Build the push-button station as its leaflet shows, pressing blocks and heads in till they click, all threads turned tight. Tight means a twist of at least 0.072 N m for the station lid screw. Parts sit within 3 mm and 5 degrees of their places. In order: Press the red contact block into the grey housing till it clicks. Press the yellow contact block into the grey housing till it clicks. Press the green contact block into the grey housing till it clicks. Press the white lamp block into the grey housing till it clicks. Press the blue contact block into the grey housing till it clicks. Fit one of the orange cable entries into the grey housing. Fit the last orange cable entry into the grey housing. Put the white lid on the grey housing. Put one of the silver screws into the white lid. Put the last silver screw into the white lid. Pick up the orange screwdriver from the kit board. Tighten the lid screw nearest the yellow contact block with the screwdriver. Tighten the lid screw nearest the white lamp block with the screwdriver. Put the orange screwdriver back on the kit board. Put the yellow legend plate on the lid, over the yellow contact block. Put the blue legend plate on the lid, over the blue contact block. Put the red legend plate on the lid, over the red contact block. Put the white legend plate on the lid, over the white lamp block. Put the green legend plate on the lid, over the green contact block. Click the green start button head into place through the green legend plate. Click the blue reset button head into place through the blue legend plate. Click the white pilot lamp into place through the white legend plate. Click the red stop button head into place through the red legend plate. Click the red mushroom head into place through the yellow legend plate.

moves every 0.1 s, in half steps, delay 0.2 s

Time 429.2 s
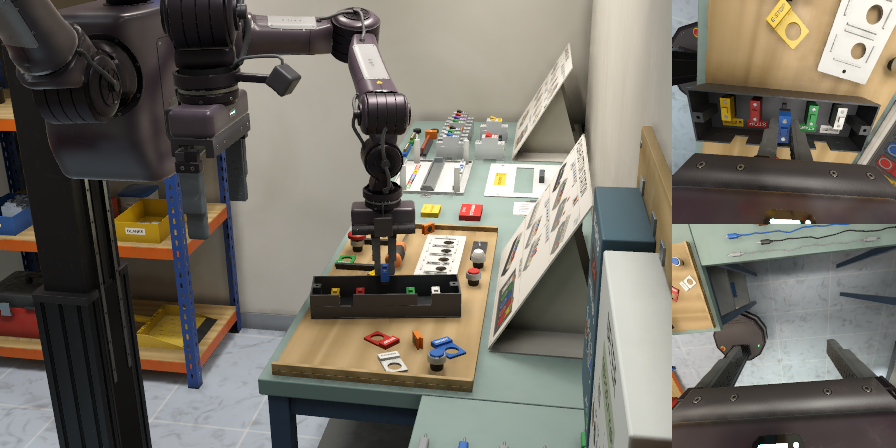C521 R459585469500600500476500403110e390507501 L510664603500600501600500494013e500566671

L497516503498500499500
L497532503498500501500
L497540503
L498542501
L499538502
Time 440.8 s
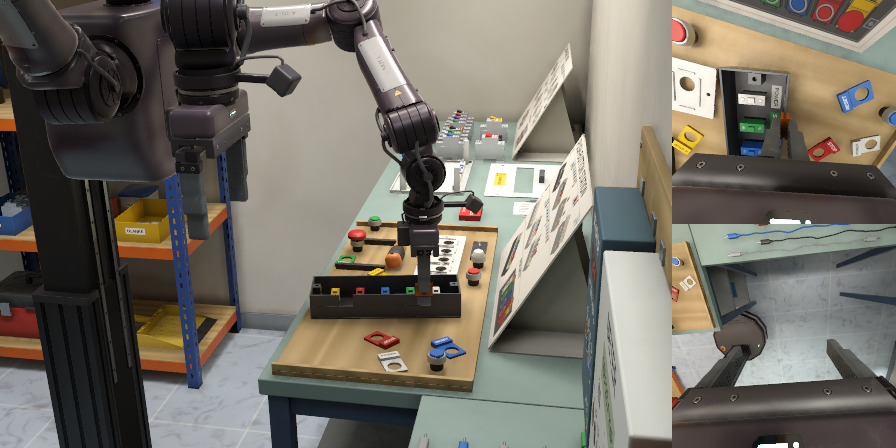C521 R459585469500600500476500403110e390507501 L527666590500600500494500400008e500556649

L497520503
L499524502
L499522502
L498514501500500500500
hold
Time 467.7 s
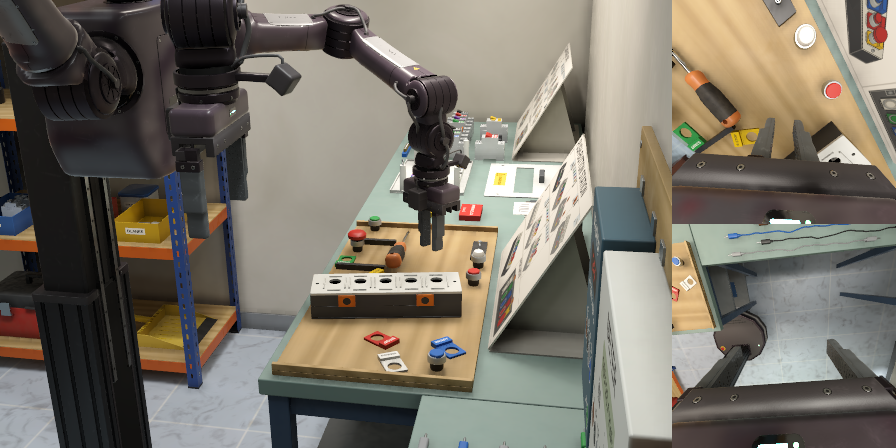C521 R459585470500600500476500403110e389507500 L540664639500600500573500432023e494568690

L574508598500438500500
L566506588500442500500
L557504577501450498500
L540506555501462498500
L525506536501474498500
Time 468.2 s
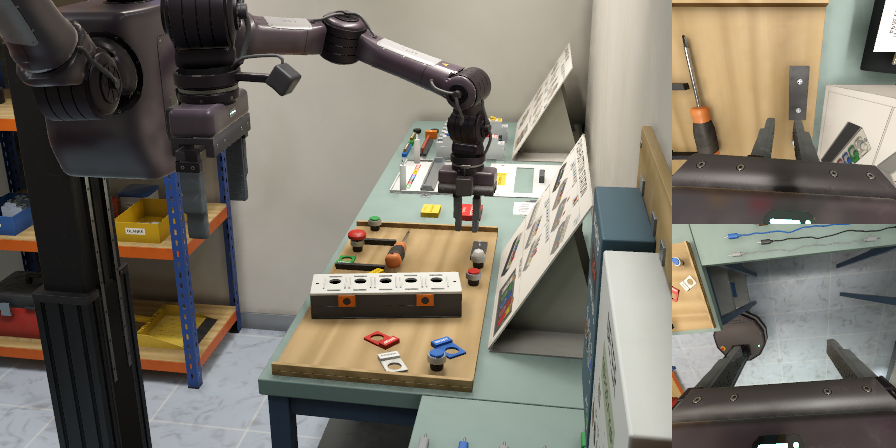C521 R460585470500600500476500403110e389507500 L560667664500600500598500482023e495571689

L512512518501486498500
L504516509
L501510504
hold
hold
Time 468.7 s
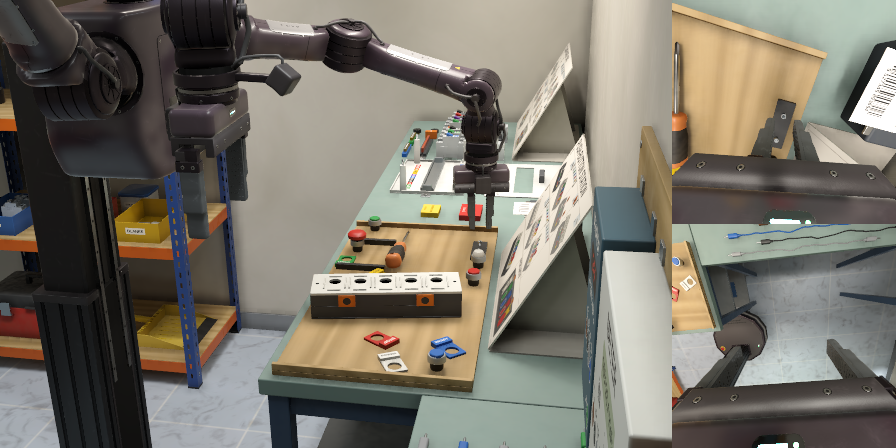C521 R459585470500600500476500403110e389507500 L564670669501600500600499495023e496574685

hold
L496498501
L496502501
L496514499
L494526498501502502500
L492532498
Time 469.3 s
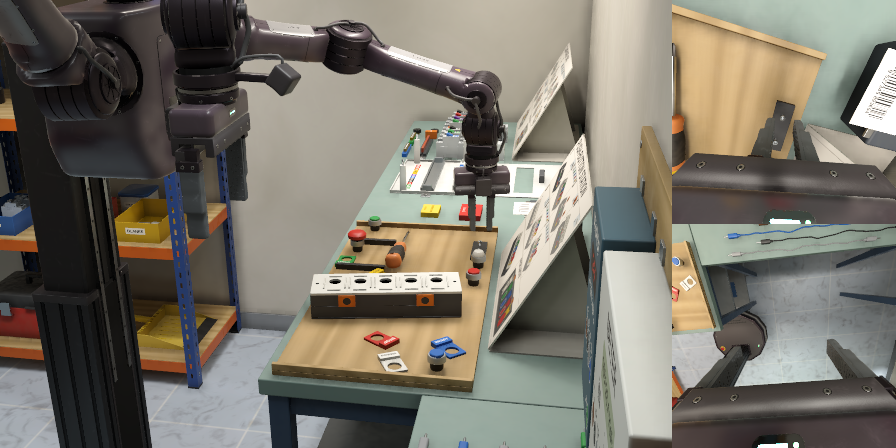C521 R459585470500600500476500403110e389507500 L564672669500600500600500495023e496575684

L494528498
L496516501
hold
L496498501
L496498501500500500477
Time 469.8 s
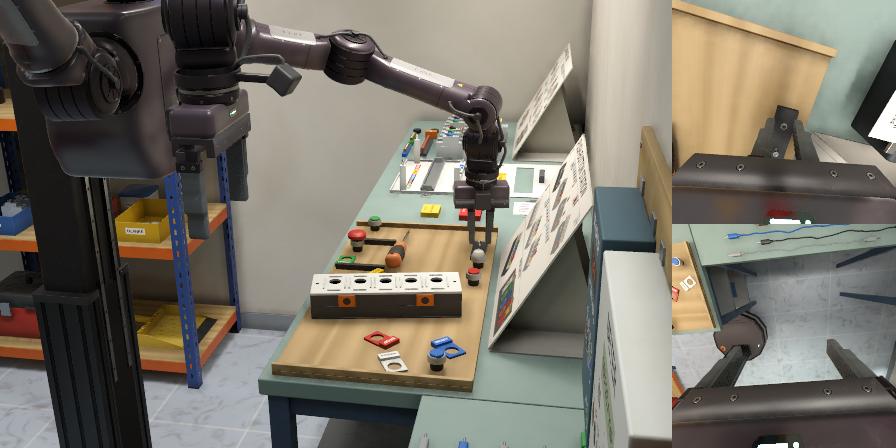C521 R460585470500600500476500403110e389507500 L564677669500600500600500494023e497578680

hold
hold
hold
hold
hold
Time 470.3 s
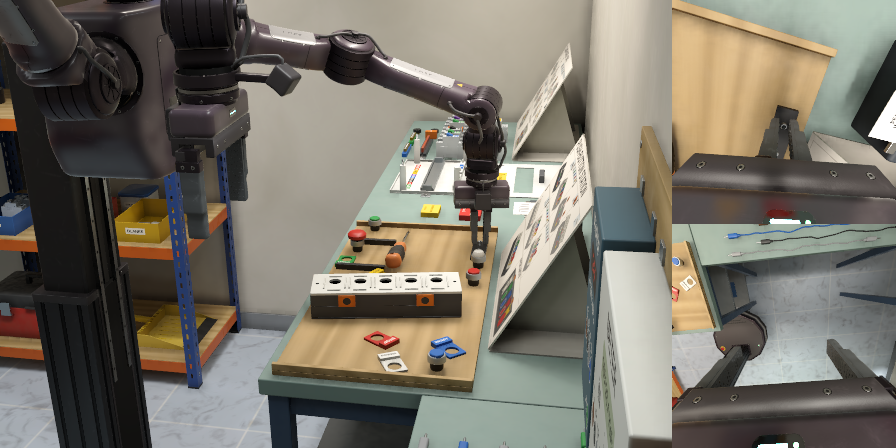C521 R460585470500600500476500403110e389507500 L564677669499600500600501494007e497578680

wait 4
L494498498
hold
L494498500
hold
hold
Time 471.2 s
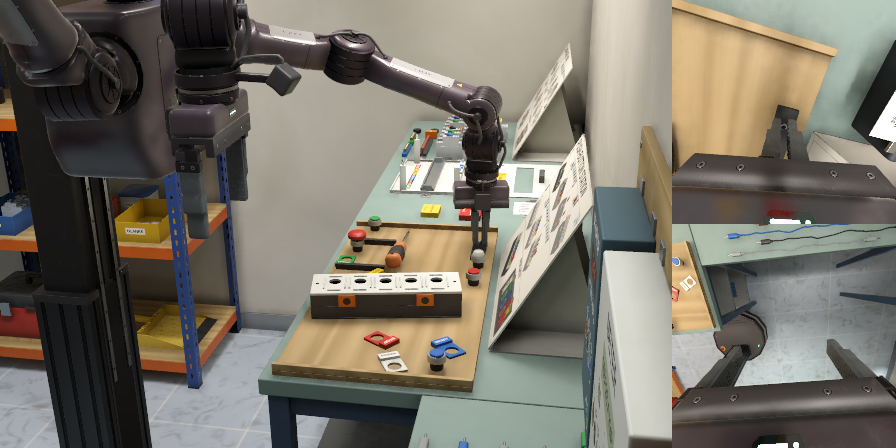C521 R459585470500600500476500403110e389507500 L564677669500600501600500494007e497578680

L494480500
L495462496
L490450483
L481450463e499470512
L473458434e501474502
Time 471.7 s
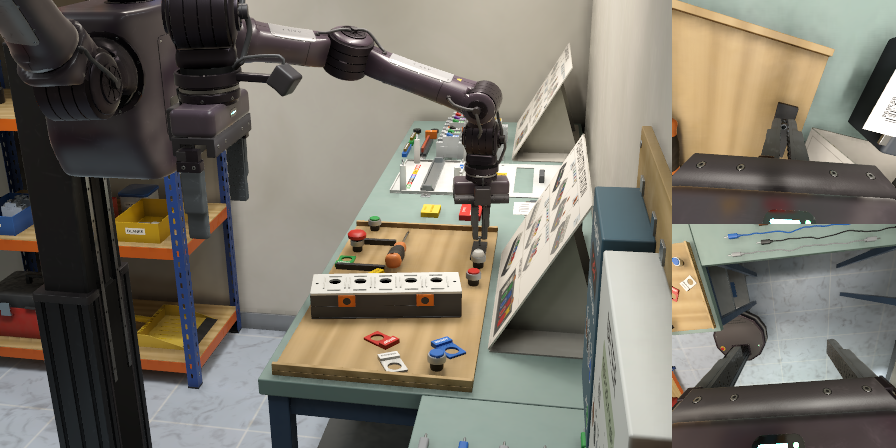C521 R459585470500600500476500403110e389507500 L563671667500600500600500494007e496574684

L466466407e506484487
L462474387e511482470
L460478378e515476456
L456482377e515478446
L455480381e516478438
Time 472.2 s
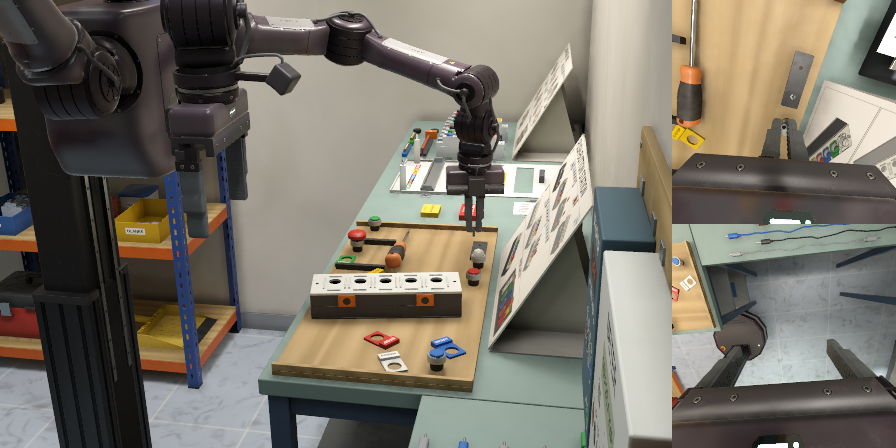C521 R459585470500600500476500403110e389507500 L555662641500600501600500494007e498568681

L457480382e515480427
L458482384e511480420
L463484398e509488426
L471488419e506490437
L481496444498500499500e500490450
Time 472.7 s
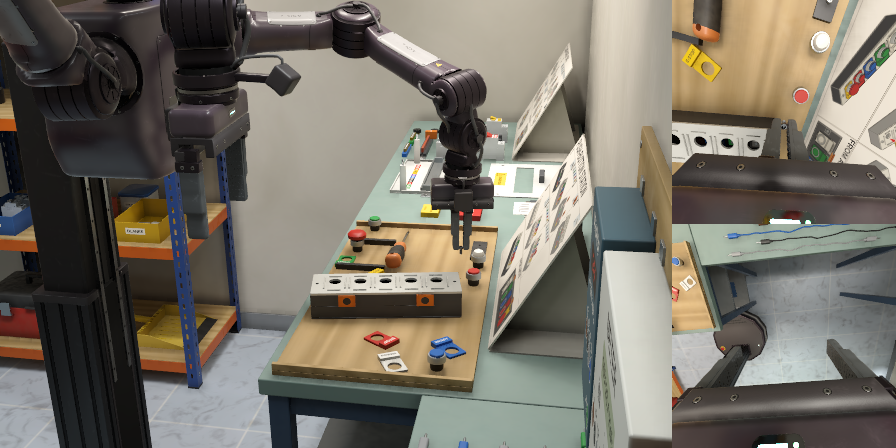C521 R459585469500600500476500403110e389507500 L544658611500600501600501494007e501562663

L486506469e499500466
L493518488e500510477
L496528499
L498518499
L498506501
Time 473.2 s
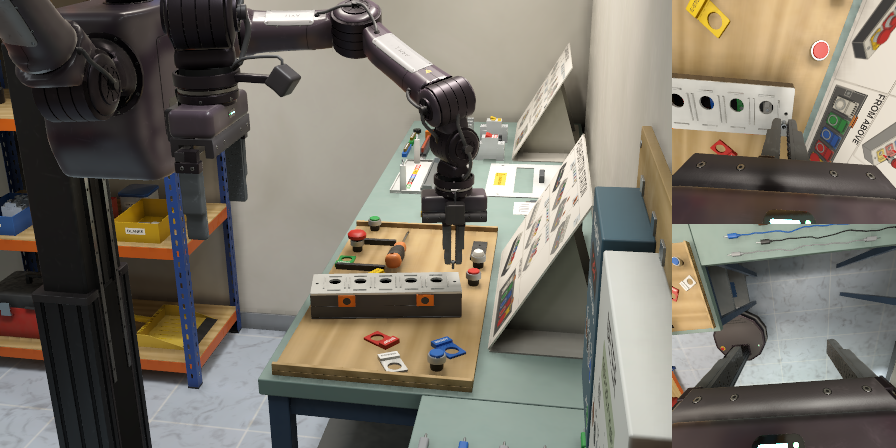C521 R459585469500600500476500403110e389507500 L541660599500600500600500494007e501562656

hold
hold
hold
hold
L499498504
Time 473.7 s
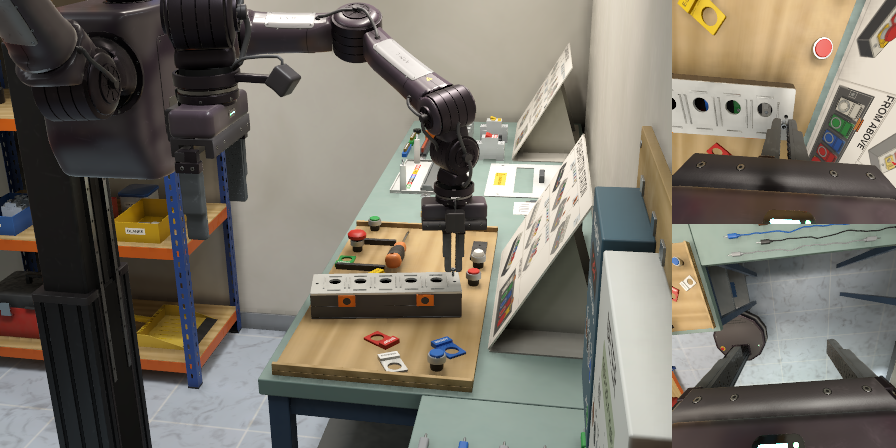C521 R459585469500600500476500403110e389507500 L540661599500600500600500494007e501563655

L501500504
hold
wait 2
L498504506
L500510508498498499500
L500512506
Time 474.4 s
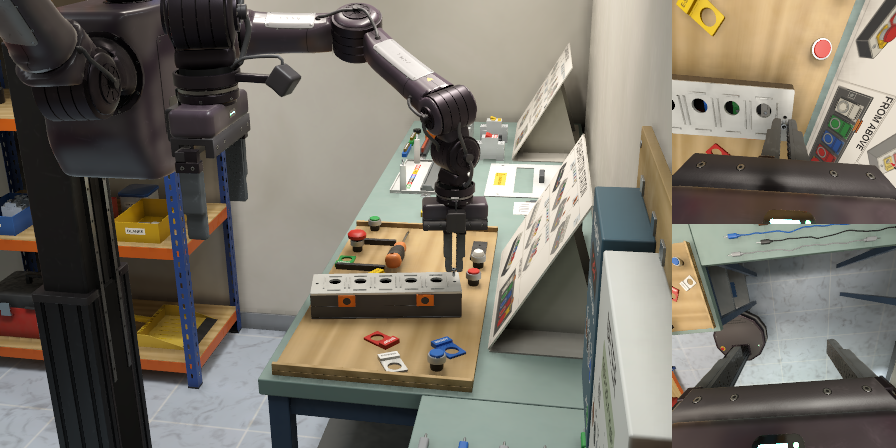C521 R459585469500600500476500403110e389507500 L541662600500600500600500494007e501563655

L499512504
hold
L498502501
hold
hold
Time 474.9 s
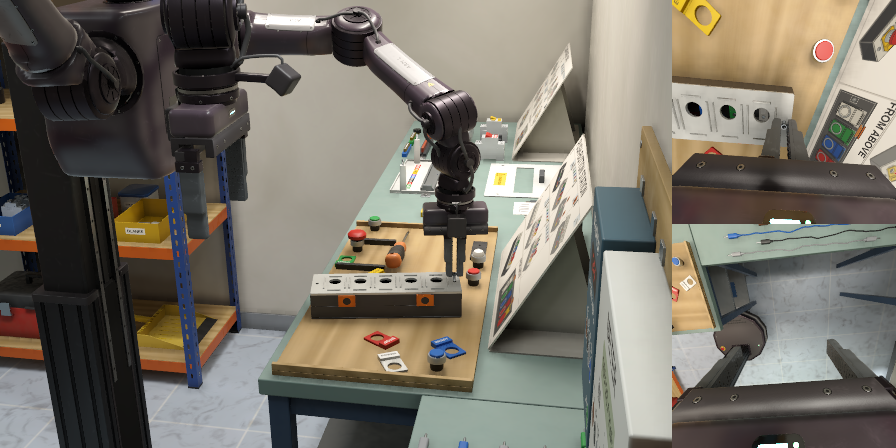C521 R459585469500600500476500403110e389507500 L541664600500600500600500495007e501565656

L498500501
L498500499
hold
L498500501
hold
hold
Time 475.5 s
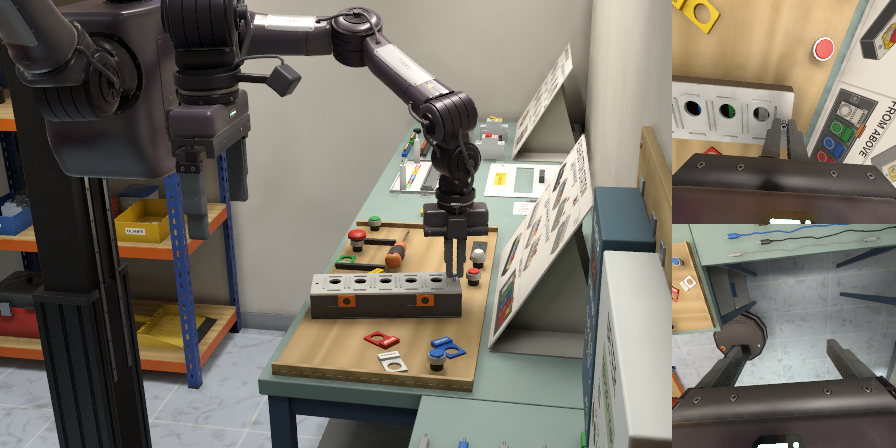C521 R460585469500600500476500403110e389507500 L541665600500600500600500495007e501565655

L497506503
L497514503
hold
L499502502
hold
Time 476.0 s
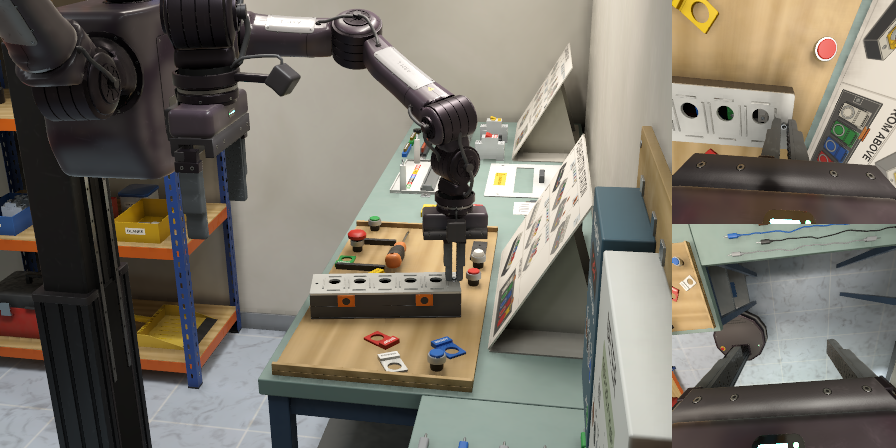C521 R459585469500600500476500403110e389507500 L541666600500600500600500495007e501566655

hold
L499502502501544498500
L499502502501588498500
L499502502500604500500
L499502502500606500500e500474479
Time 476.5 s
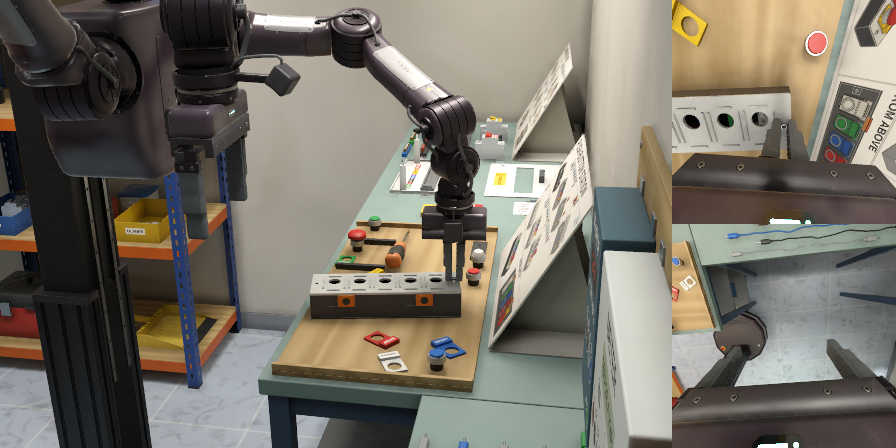C521 R459585469500600500476500403110e389507500 L541666600500600500593500463007e501564654

L499502502500606500500
L499502502500606500500e498492485
L499502502500604500500e500504492
L499502502500604500500e500504492
L499502502500606500500e500506492
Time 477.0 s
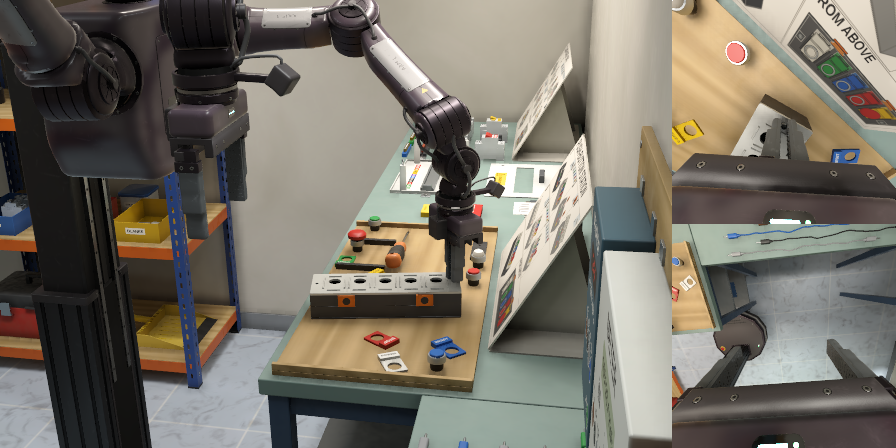C521 R459585469500600500476500403110e390507500 L541666600500600500520500402007e501559651

L499502502500606500500e500504492
L499502502500604500500e500504492
L498502501500604500500e502506494
L498502501500606500500e501510496
L498502501500606500500e501510496
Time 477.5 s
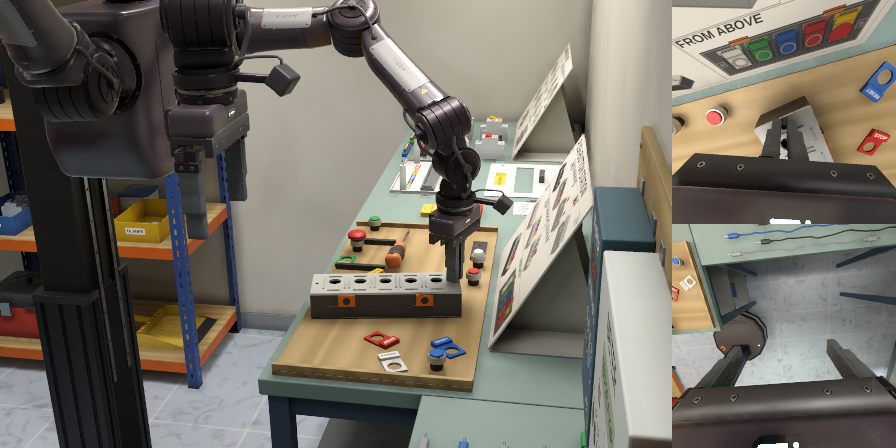C521 R459585469500600500476500403110e389506500 L541666599500600500429500429007e501559651

L498502501500604500500e500506494
L498502501500606500500e500500492
L498502501499606502500e502502492
L497502503499606502500
L497502503500604500500
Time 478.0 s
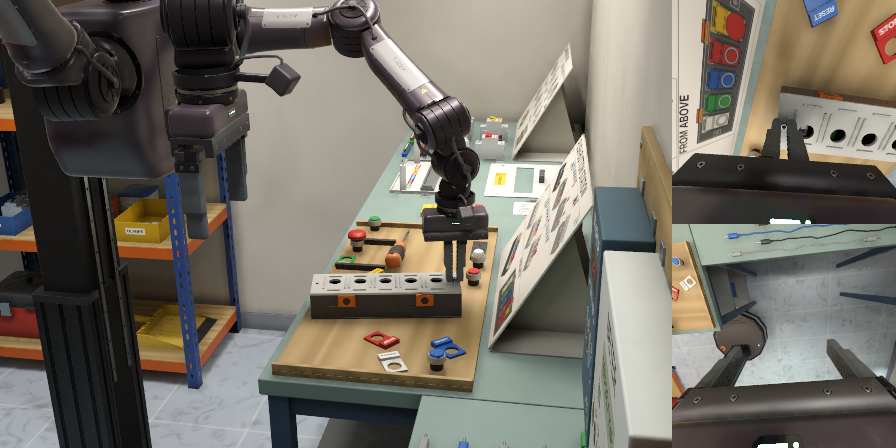C521 R459585469500600500476500403110e389507500 L541666599500600500405500530007e501559651

L497502503500598500500
L497502503500562500500
L497502503500522500500
hold
hold
